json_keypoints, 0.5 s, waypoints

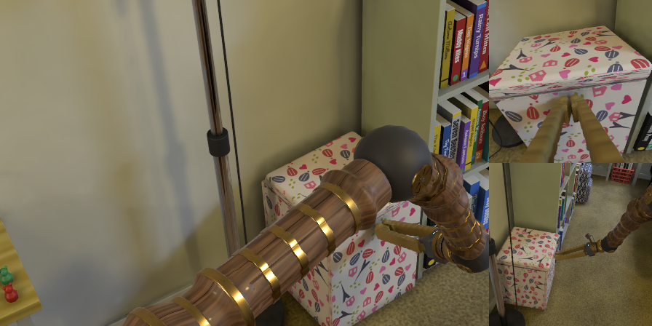R 1060 336 365, 10 87 -49, 99 -12 0, 0. Camera -40 -595 1832, 45 62 -65, 76 -64 -9
{"arm": {"points": [1047.8, 231.7, 423.3, 1049.7, 336.9, 364.9, 1069.6, 334.6, 364.8]}}

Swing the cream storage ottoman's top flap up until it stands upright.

{"arm": {"points": [1047.7, 243.0, 428.8, 1050.7, 349.3, 372.4, 1070.6, 346.8, 372.3]}}
